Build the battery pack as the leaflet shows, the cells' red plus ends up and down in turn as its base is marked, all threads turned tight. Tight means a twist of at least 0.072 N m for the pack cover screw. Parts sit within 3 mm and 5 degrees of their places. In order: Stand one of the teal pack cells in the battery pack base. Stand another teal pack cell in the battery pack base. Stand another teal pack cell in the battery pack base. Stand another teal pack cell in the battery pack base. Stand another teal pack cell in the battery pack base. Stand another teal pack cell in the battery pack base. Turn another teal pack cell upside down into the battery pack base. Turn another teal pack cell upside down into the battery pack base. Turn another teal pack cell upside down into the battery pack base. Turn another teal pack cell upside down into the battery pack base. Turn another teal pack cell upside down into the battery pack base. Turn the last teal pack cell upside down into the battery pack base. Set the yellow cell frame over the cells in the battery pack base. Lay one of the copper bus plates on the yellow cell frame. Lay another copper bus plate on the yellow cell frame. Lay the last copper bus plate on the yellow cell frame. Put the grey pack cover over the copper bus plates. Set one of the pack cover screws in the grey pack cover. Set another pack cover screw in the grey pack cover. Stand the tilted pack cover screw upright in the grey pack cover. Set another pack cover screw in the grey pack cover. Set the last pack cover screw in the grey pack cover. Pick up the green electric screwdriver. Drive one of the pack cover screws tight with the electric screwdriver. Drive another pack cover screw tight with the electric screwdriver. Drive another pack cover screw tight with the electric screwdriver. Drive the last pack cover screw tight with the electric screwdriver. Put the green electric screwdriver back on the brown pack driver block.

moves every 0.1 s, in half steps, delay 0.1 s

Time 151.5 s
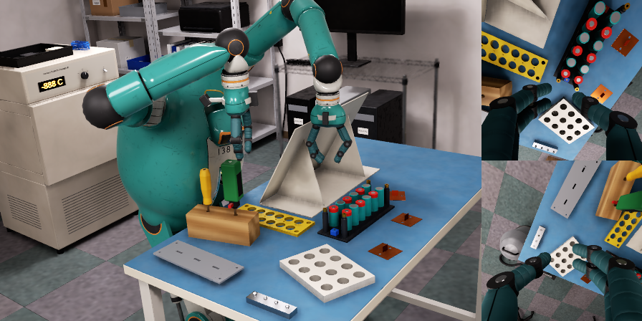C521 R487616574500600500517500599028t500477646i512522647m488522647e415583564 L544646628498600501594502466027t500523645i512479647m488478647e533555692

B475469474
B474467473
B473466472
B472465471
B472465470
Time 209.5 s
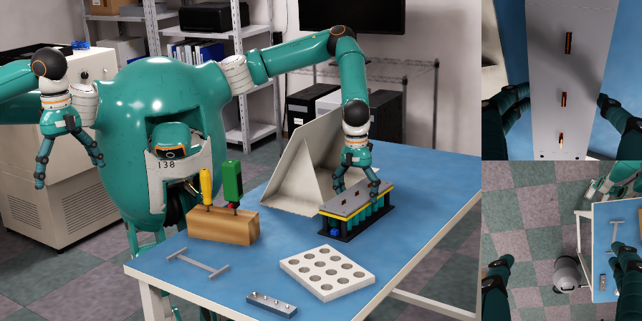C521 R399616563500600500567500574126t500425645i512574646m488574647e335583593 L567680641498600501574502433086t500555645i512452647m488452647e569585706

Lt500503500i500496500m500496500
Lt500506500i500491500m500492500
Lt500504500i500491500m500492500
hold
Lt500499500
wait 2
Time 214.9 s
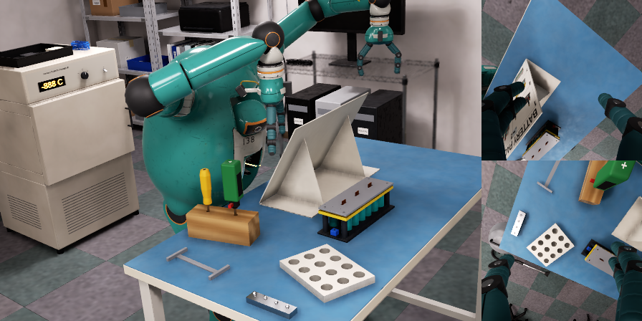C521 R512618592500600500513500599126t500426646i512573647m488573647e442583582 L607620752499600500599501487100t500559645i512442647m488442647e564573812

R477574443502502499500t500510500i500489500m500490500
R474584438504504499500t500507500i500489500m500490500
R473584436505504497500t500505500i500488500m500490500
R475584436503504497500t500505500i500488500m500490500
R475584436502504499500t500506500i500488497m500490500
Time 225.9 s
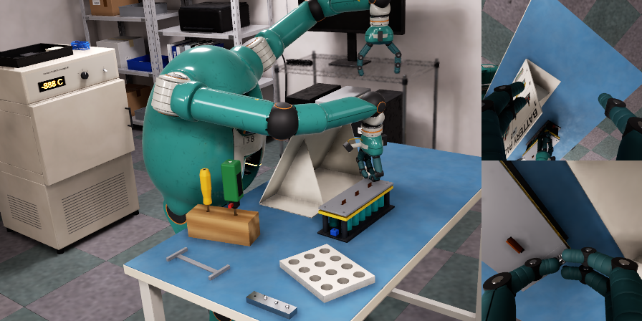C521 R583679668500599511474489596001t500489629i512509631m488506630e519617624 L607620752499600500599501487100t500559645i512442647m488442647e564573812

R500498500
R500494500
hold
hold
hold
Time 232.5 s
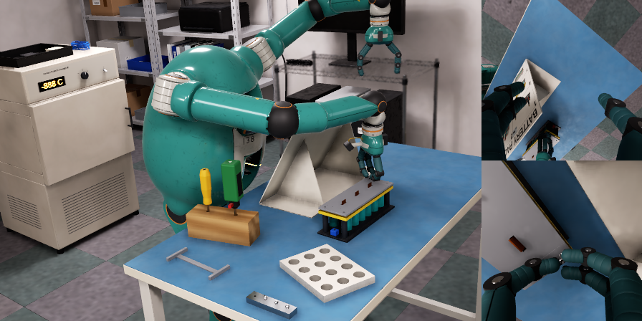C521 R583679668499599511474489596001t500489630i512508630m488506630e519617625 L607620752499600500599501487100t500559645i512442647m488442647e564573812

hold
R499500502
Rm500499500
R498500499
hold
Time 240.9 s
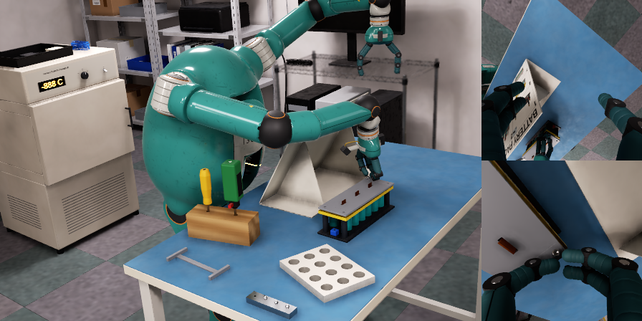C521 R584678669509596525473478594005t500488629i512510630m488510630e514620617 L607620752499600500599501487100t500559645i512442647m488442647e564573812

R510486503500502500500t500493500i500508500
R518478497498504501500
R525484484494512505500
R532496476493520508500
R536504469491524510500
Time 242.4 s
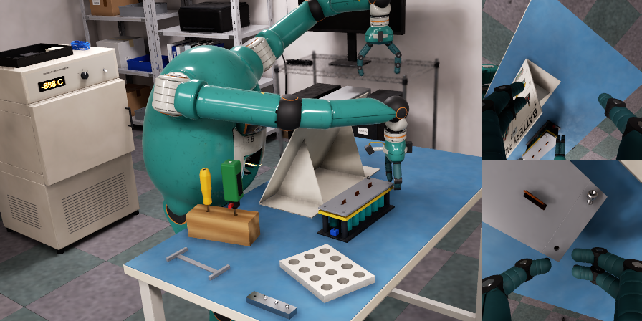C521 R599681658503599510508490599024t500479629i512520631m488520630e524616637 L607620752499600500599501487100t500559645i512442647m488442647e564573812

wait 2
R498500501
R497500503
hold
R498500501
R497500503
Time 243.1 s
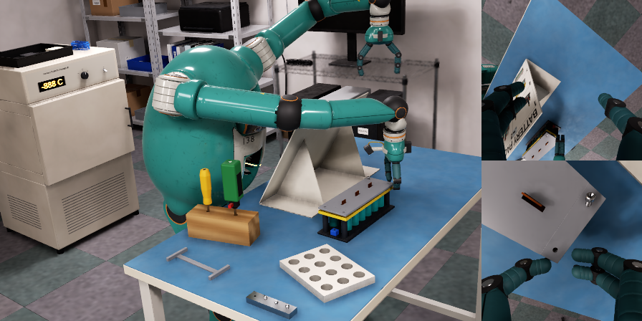C521 R598681658503599510508490599024t500479629i512520631m488520630e524616636 L607620753499600500599501487100t500559645i512442647m488442647e564573812

hold
hold
hold
hold
hold
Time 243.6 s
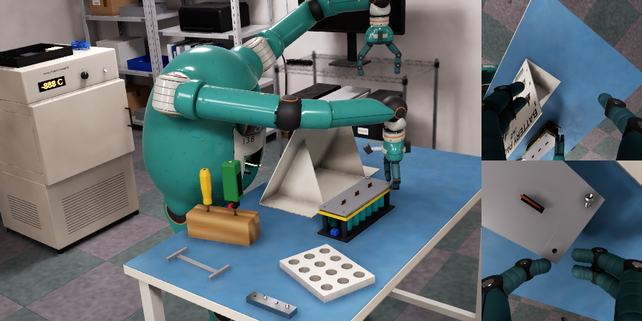C521 R598681658503599510508490599024t500479629i512520631m488520630e524616636 L607620752499600500599501487100t500559645i512442647m488442647e564573812

hold
hold
hold
hold
hold
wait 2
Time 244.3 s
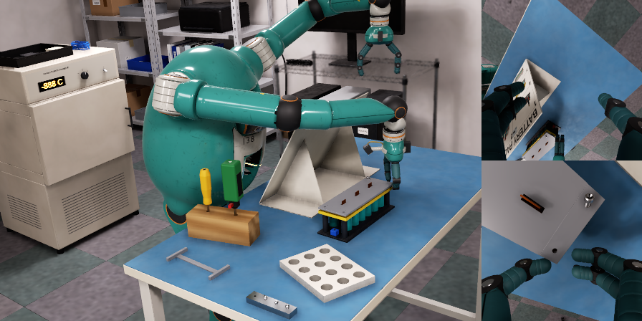C521 R598681658503599510508489599024t500479629i512520631m488520630e524616636 L607620752499600500599501487100t500559645i512442647m488442647e564573812

hold
hold
hold
hold
hold
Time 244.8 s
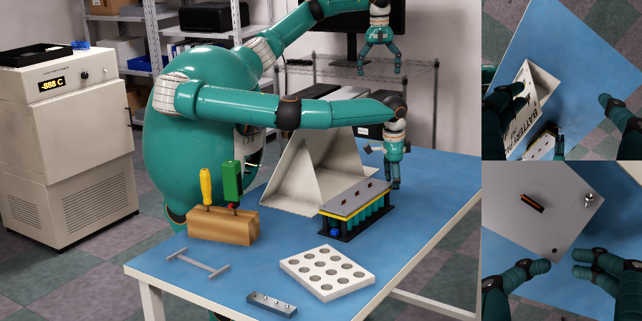C521 R598681658503599510508489599024t500479629i512520631m488520630e524616636 L607620752499600500599501487100t500559645i512442647m488442647e564573812

hold
hold
hold
hold
hold
hold
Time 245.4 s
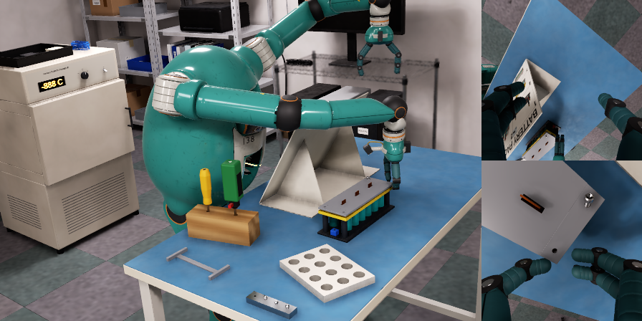C521 R598681658503599510508489599024t500479629i512520631m488520630e524616636 L607620752499600500599501487100t500559645i512442647m488442647e564573812

hold
hold
hold
hold
hold
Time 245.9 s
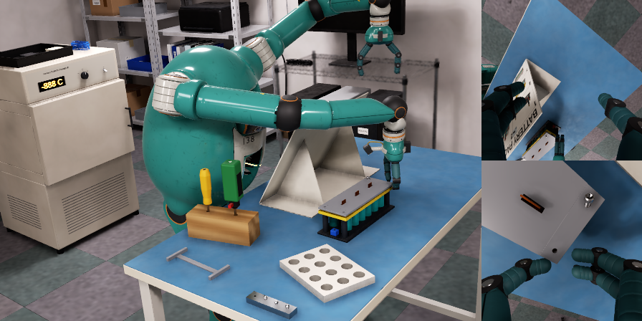C521 R598681658503599510508489599024t500479629i512520631m488520630e524616636 L607620752499600500599501487100t500559645i512442647m488442647e564573812

hold
hold
hold
hold
hold
hold
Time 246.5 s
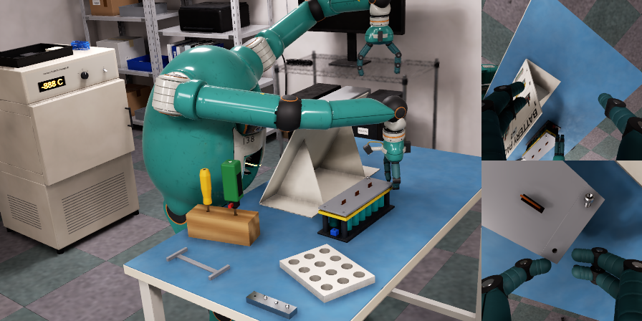C521 R598681658503599510508489599024t500479629i512520631m488520630e524616636 L607620752499600500599501487100t500559645i512442647m488442647e564573812

hold
hold
hold
hold
hold
hold
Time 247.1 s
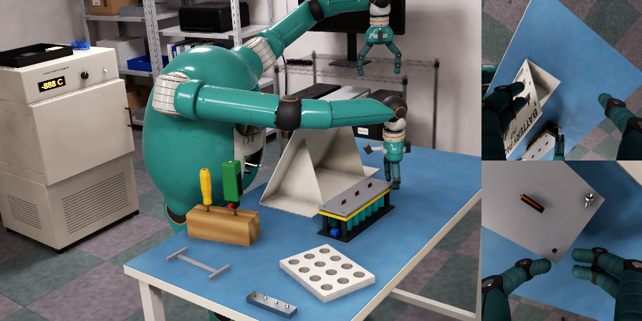C521 R598681658503599510508489599024t500479629i512520631m488520630e524616636 L607620752499600500599501487100t500559645i512442647m488442647e564573812

hold
hold
hold
hold
hold
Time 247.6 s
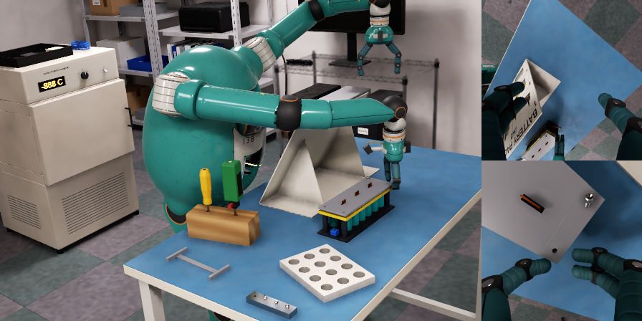C521 R598681658503599510508489599024t500479629i512520631m488520630e524616636 L607620752499600500599501487100t500559645i512442647m488442647e564573812

hold
hold
hold
hold
hold
hold
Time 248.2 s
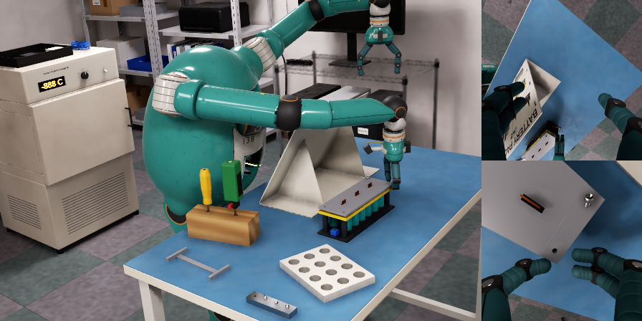C521 R598681658503599510508489599024t500479629i512520631m488520630e524616636 L607620752499600500599501487100t500559645i512442647m488442647e564573812

hold
hold
hold
hold
hold
hold
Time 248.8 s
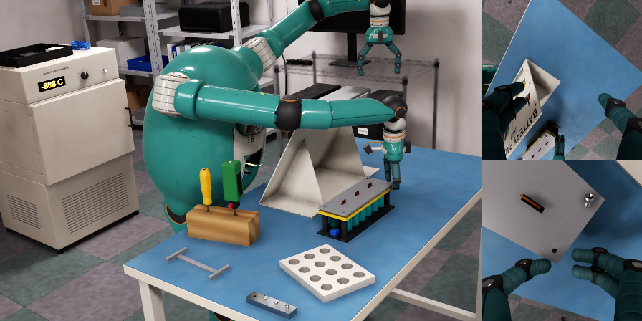C521 R598681658503599510508489599024t500479629i512520631m488520630e524616636 L607620752499600500599501487100t500559645i512442647m488442647e564573812

hold
hold
hold
hold
hold
hold
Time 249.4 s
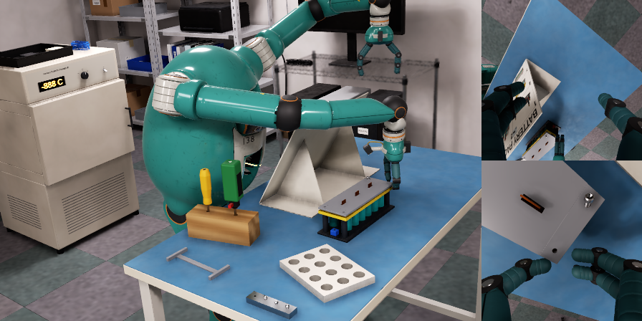C521 R598681658503599510508489599024t500479629i512520631m488520630e524616636 L607620752499600500599501487100t500559645i512442647m488442647e564573812

hold
hold
hold
hold
hold
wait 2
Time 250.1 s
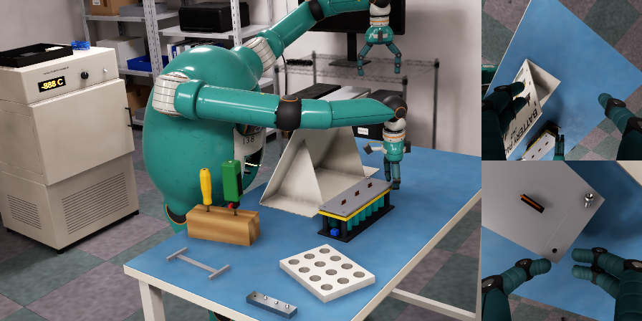C521 R598681658503599510508489599024t500479629i512520631m488520630e524616636 L607620752499600500599501487100t500559645i512442647m488442647e564573812

hold
hold
hold
hold
hold
hold
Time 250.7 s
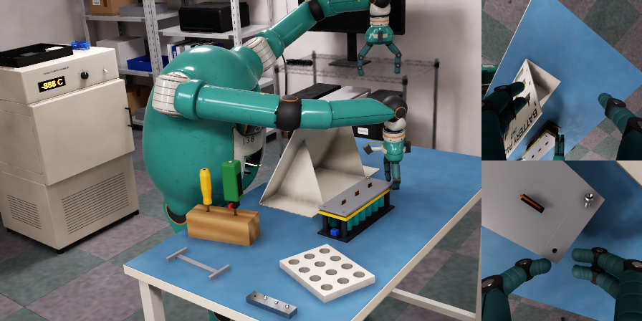C521 R598681658503599510508489599024t500479629i512520631m488520630e524616636 L607620752499600500599501487100t500559645i512442647m488442647e564573812

hold
hold
hold
hold
hold
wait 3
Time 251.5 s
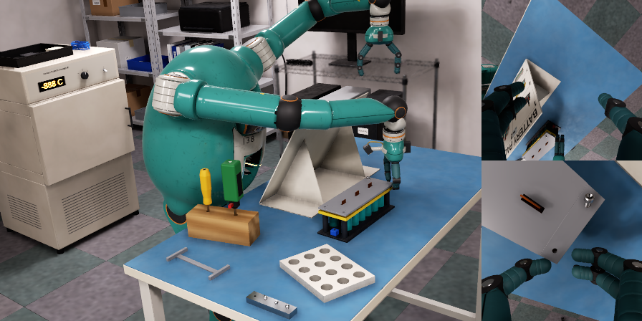C521 R598681658503599510508489599024t500479629i512520631m488520630e524616636 L607620752499600500599501487100t500559645i512442647m488442647e564573812

hold
hold
hold
hold
hold
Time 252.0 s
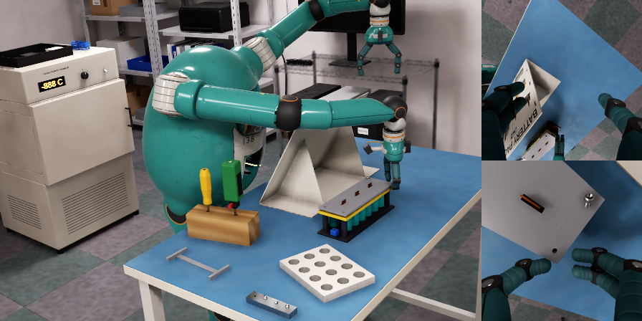C521 R598681658503599510508489599024t500479629i512520631m488520630e524616636 L607620752499600500599501487100t500559645i512442647m488442647e564573812

hold
hold
hold
hold
hold
hold
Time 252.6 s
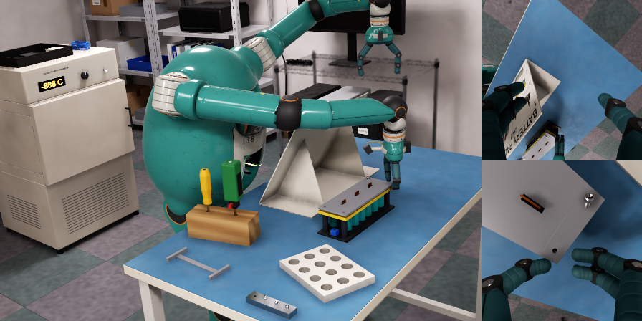C521 R598681658503599510508489599024t500479629i512520631m488520630e524616636 L607620752499600500599501487100t500559645i512442647m488442647e564573812

hold
R498500501
hold
R498500501
hold
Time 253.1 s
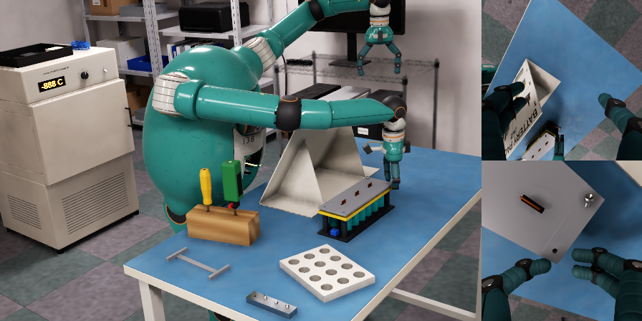C521 R598681659503599510508490599024t500479629i512520631m488520630e523616635 L607620752499600500599501487100t500559645i512442647m488442647e564573812

hold
hold
hold
hold
hold
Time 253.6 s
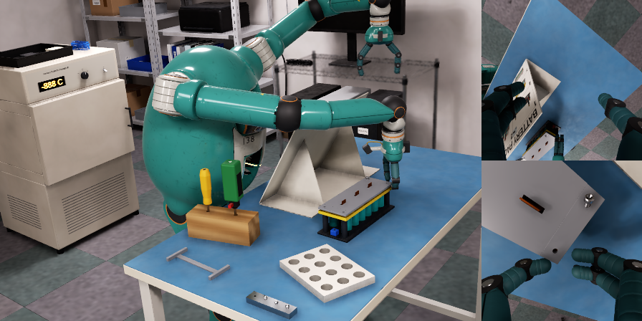C521 R597681659503599510508490599024t500479629i512520631m488520630e523616635 L607620752499600500599501487100t500559645i512442647m488442647e564573812

hold
hold
R503490497
R504476493t500505500i500496500m500496500
R494458484t500502500i500499500m500499500
R479448471t500502500
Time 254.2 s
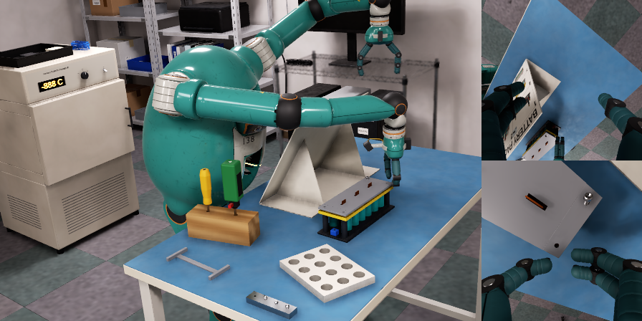C521 R598677658503599510508489599020t500481630i512518631m488518630e524614635 L607620753499600500599501487100t500559645i512442647m488442647e564573812

R457462448500502500500i500499500m500499500
R438488428m500499500
R429502417
R430502417502502501500
R430502419
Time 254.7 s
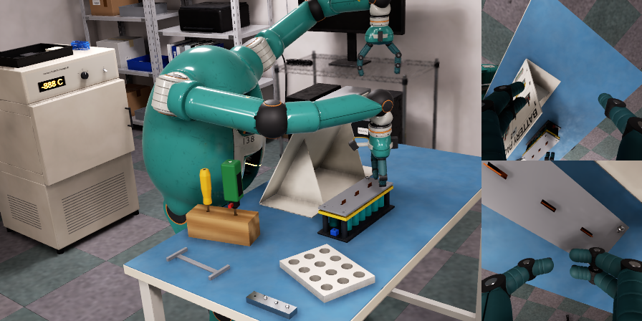C521 R581671638504599510510490599018t500482630i512517630m488517630e509612608 L607620752498600500599501487100t500559645i512442647m488442647e564573812

R430504419
R429502417499502502500
R429502417
R429502417
R430502419501502502500
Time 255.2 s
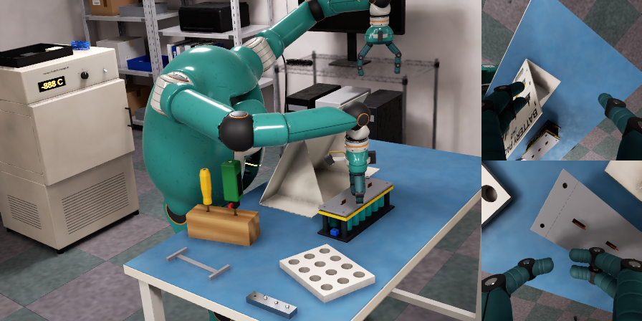C521 R564672618504599510511490599018t500482630i512517630m488517630e492611593 L607620752499600500599501487100t500559645i512442647m488442647e564573812

R430502419
R430502419500502500500
R429502417
R429502417500502500500
R430502419
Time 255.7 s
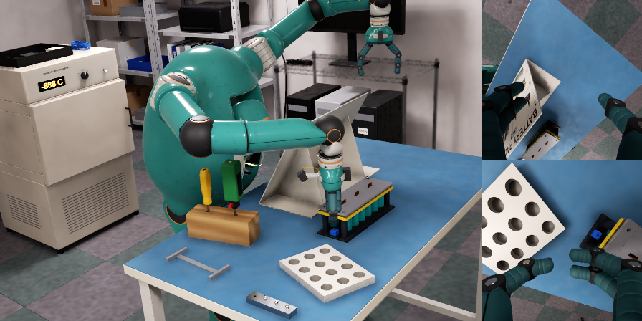C521 R543673593504599510513489599018t500482630i512517630m488517630e466609581 L607620752499600500599501487100t500559645i512442647m488442647e564573812

R430502417499502502500
R430502417
R429502417
R429502421500502500500
R428502419
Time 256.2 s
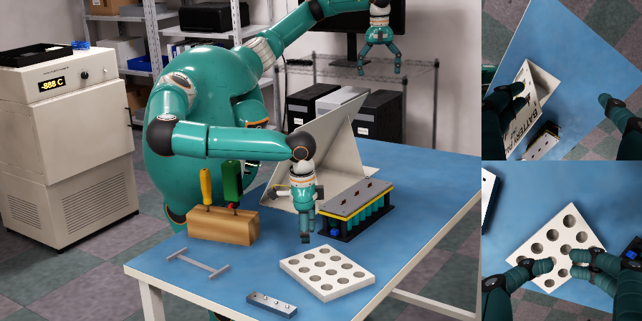C521 R523673571504599510514489598018t500482630i512517630m488517630e448605579 L607620752499600500599501487100t500559645i512442647m488442647e564573812

R428502419500502500500
R430504419
R435516425499502502500
R442530433
R458552452
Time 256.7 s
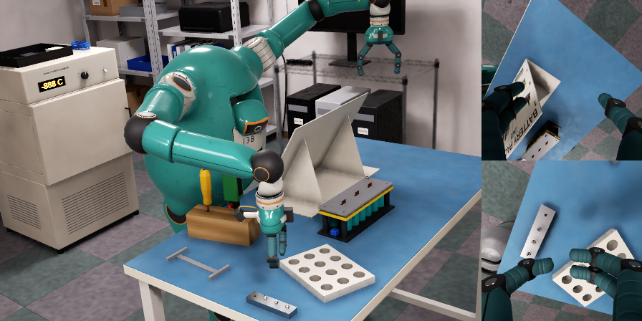C521 R507676552504599511516489598018t500482630i512517630m488517630e440603579 L607620753499600500599501487100t500559645i512442647m488442647e564573812

R475568472
R489566488498502499500
R497552497
R500530500
Re504498499
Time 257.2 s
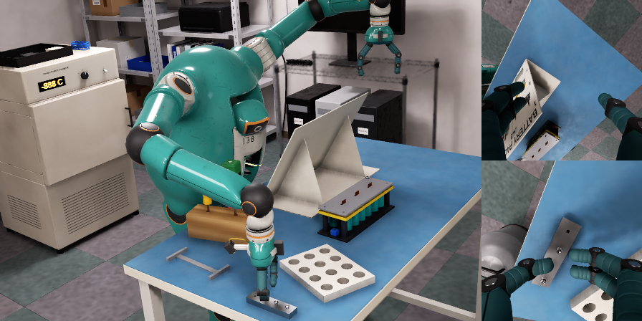C521 R502691546504599510517489598018t500482630i512517630m488517630e440611579 L607620752499600500599501487100t500559645i512442647m488442647e564573812

R502500501
hold
hold
R500508500
R500516500
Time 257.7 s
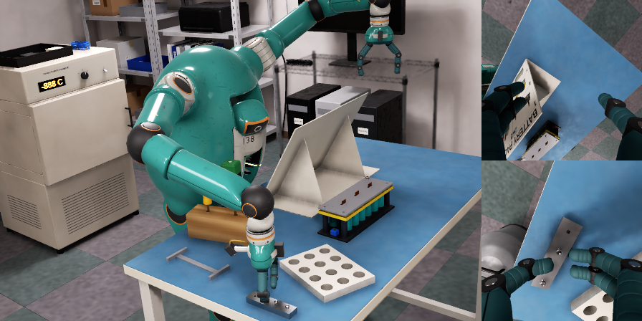C521 R502692546504599510517490598018t500482630i512517630m488517630e440610579 L607620752499600500599501487100t500559645i512442647m488442647e564573812

R500520500
R500518500
R500516500
R500512500
hold
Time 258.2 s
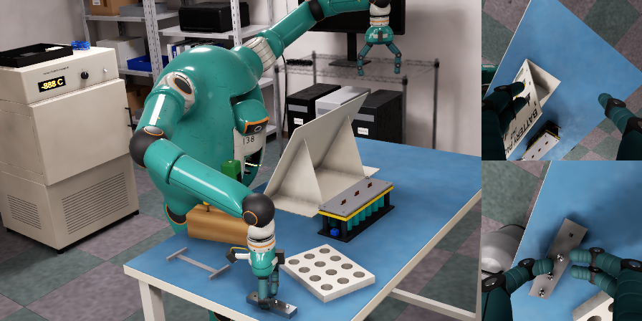C521 R502696546504599510517490598018t500482629i512517630m488517630e441612579 L607620752499600500599501487100t500559645i512442647m488442647e564573812

hold
hold
Rt500500501
R499504502
hold
hold
Ri500499500
hold
hold
Rm500499500
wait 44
R499496502
R499488502
R500476500
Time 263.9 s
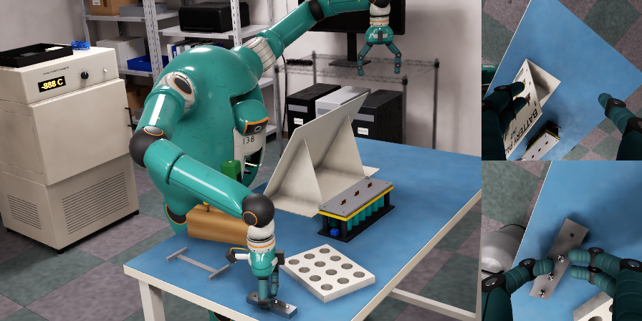C521 R502695546504599510517490598016t500483629i512516630m488516630e441612579 L607620752499600500599501487100t500559645i512442647m488442647e564573812

R500464500t500501500
R502438501t500503500i500497500m500497500
R505414504t500505500i500495500m500495500
R519414520500498500500
R535430544502496501500t500504500i500495500m500495500
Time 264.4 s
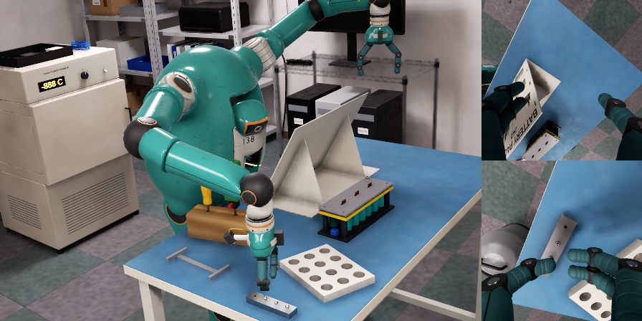C521 R503679547504599509517490598010t500486629i512513630m488513630e438604579 L607619752499600500599501487100t500559645i512442647m488442647e564573812

R554458566501496502500t500503500i500495500m500495500
R565486577499494502500t500503500i500495500m500495500
R571500583500494500500t500504500i500495500m500495500
R573500586502494499500t500504500i500496500m500496500
R571500585502494501500t500504500
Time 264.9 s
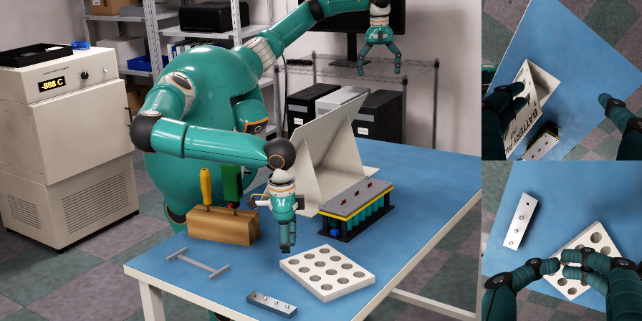C521 R519672566503599510512490599000t500491630i512506631m488506630e446604579 L607620752499600500599501487100t500559645i512442647m488442647e564573812

R571502585500494500500t500500499m500499500
R573502586500494500500t500500499m500499500
R569500585500494500500i500499500e567510507
R569500585e569508512
R570500587501496498500
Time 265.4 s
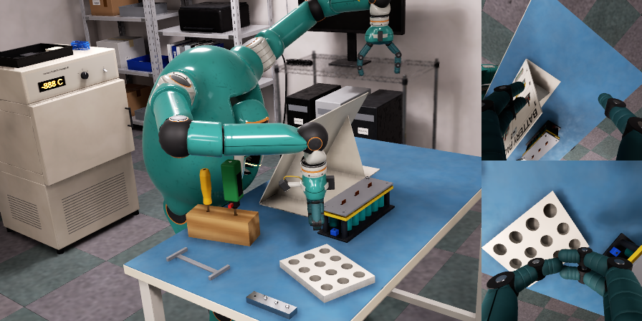C521 R538672590502600510506490599000t500493629i512504631m488504630e464608581 L607620752498600500599501487100t500559645i512442647m488442647e564573812

R571498583501494498500
R571502585502494501500
R571500585502494501500
R569500585500494500500
R571500585500494500500
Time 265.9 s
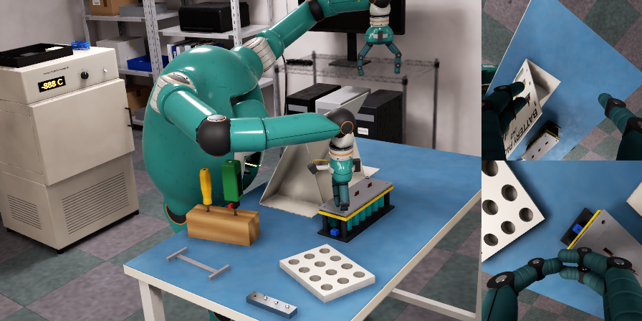C521 R555672611502599511502489599000t500493629i512504631m488504630e482611587 L607620752499600500599501487100t500559645i512442647m488442647e564573812

R571500585500494500500
R569500585501494498500
R570500587501494498500
R571500585500494500500
R569500585498494499500
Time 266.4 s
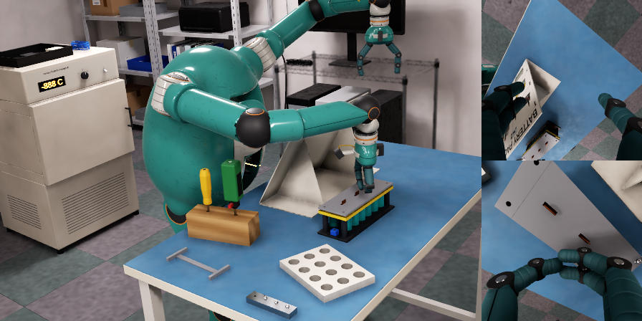C521 R577672637501599511495489599000t500493629i512504631m488504630e508613607 L607620752499600500599501487100t500559645i512442647m488442647e564573812

R566500582499496498500
R564502579501496498500
R552508563501496498500
R535512544
R517510522500498500500
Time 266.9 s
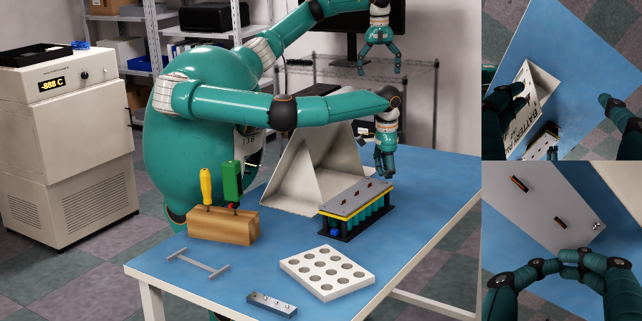C521 R592672655501599511491489599000t500493629i512504631m488504630e521612626 L607620753499600500599501487100t500559645i512442647m488442647e564573812

hold
hold
hold
R490492485
R474486467t500498500i500502500m500502500
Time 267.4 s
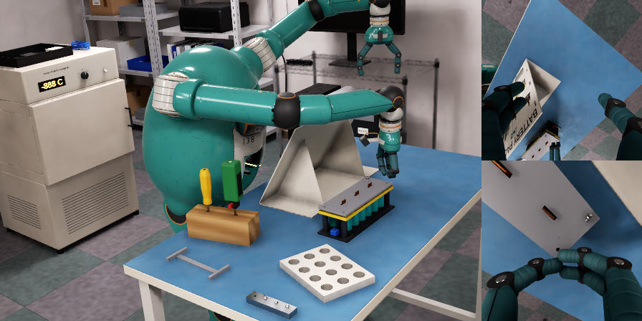C521 R594674658500599511491489599000t500493629i512504631m488504630e522612630 L607620752499600500599501487100t500559645i512442647m488442647e564573812

R454488443501502498500t500494500i500507500m500507500
R438496426500504500500t500492501i500510500m500510500
R431498415i500509500m500509500
R430498417500502500500
R430498417500502500500
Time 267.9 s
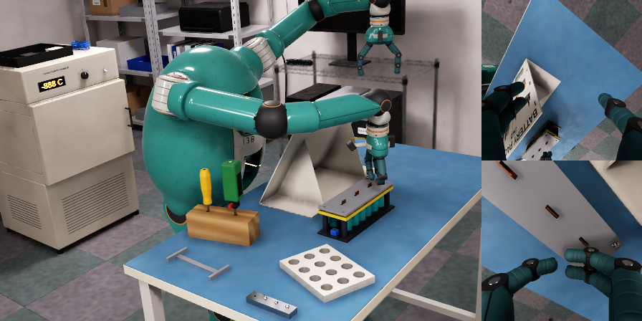C521 R579671640502599510492490599011t500485630i512513631m488514630e506612605 L607620752499600500599501487100t500559645i512442647m488442647e564573812

R431498415501504502500t500499500
R432498413
R431498415500502500500
R430498417500502500500
R429498415499504502500
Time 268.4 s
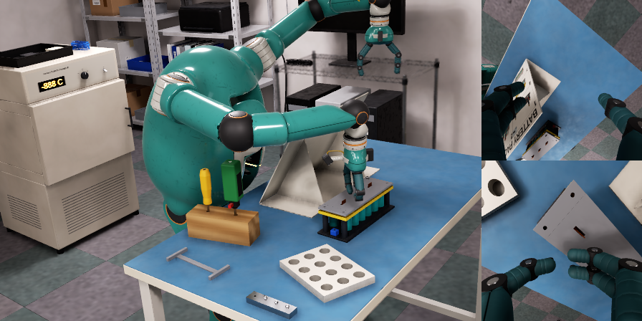C521 R562671619502599510495490599014t500484630i512515631m488515630e489611591 L607620752498600500599501487100t500559645i512442647m488442647e564573812

R431498415
R431498415500502500500
R430500417500502500500
R431498415499504502500
R431498415
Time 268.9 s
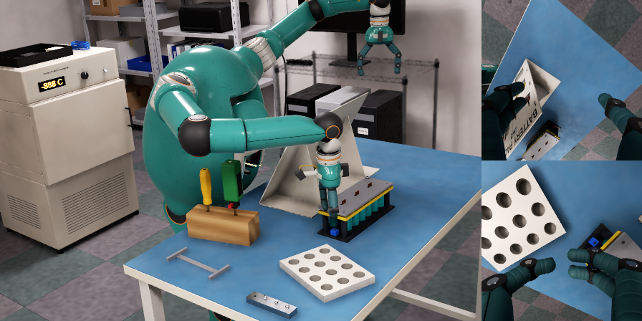C521 R543670596502599510498490599014t500484630i512515631m488515630e467608581 L607620752499600500599501487100t500559645i512442647m488442647e564573812

R430498417502502501500
R430498417500502500500
R431498415500504500500
R431498415
R430498417500502500500
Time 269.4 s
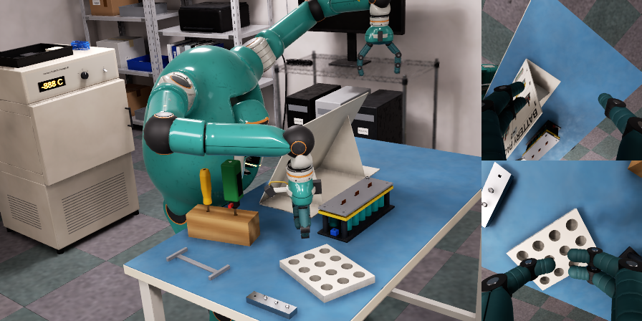C521 R524670572502599511500489599014t500484630i512515631m488515630e449604579 L607620752499600500599501487100t500559645i512442647m488442647e564573812

R430500417499504502500
R432506420
R443526431498502499500
R455550447
R472568467
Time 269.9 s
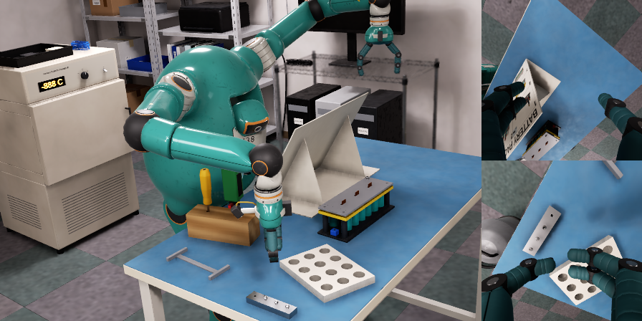C521 R506672551503599511503489599014t500484630i512515631m488515630e439602579 L607620752499600500599501487100t500559645i512442647m488442647e564573812

R489574486e509526498
R497570497e511524499
R500552500
R500528500
hold
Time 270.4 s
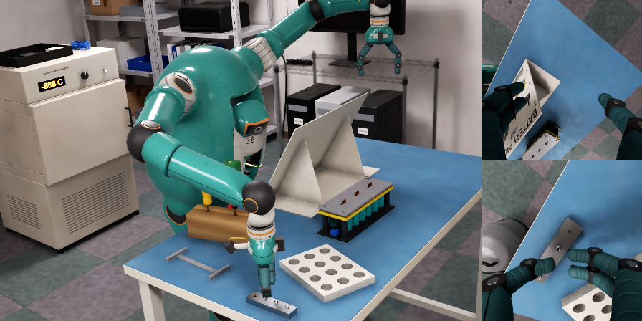C521 R502690546503599510503490599014t500484630i512515631m488515630e441610579 L607620752499600500599501487100t500559645i512442647m488442647e564573812

R500502500
hold
R500502500
R499510502
R499518502
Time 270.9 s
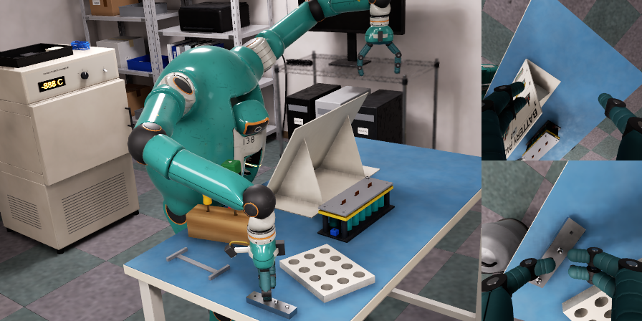C521 R502691546503599510503490599014t500484630i512515631m488515630e441610579 L607620752499600500599501487100t500559645i512442647m488442647e564573812

R499520502
R500518500
R500512500
hold
hold
